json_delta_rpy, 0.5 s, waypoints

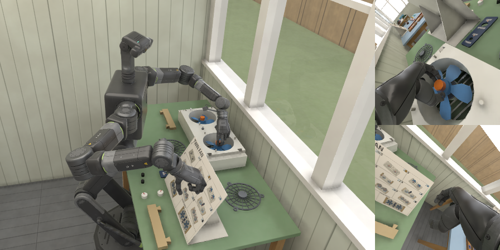R 291 -549 1148, 0 0 -100, 97 25 0, 47, tips 15 16 124, 24 77 126, 6 77 125, -10 40 66, -22 39 59. L 484 124 899, 0 1 -100, -5 100 1, 36, tips 15 -21 124, 24 -73 125, 6 -72 125, -10 -40 63, -22 -40 57. Base. Camera 228 -1436 2006, 4 84 -54, 100 0 6

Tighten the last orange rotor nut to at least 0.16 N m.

{"right": {"position": {"x": -0.2, "y": -0.2, "z": -0.1}, "thumb": {"thumb_x": -0.2, "thumb_y": -0.1, "thumb_z": 0.0}, "ring": {"ring_x": 0.0, "ring_y": 0.0, "ring_z": -0.4}, "little": {"little_x": 0.2, "little_y": 0.0, "little_z": -0.7}}, "left": {"position": {"x": -0.8, "y": -1.0, "z": 0.6}, "rotation": {"roll": -0.4, "pitch": -0.1, "yaw": 38.2}, "grip": 0.37, "thumb": {"thumb_x": -0.7, "thumb_y": -0.2, "thumb_z": 0.0}, "index": {"index_x": -0.1, "index_y": -0.1, "index_z": 0.0}, "middle": {"middle_x": 0.0, "middle_y": 0.2, "middle_z": -0.1}, "ring": {"ring_x": 0.0, "ring_y": -0.1, "ring_z": 1.9}, "little": {"little_x": 1.0, "little_y": 0.1, "little_z": 2.6}}, "base": {"forward": -0.1, "left": 0.0, "turn_left": 0.0}}
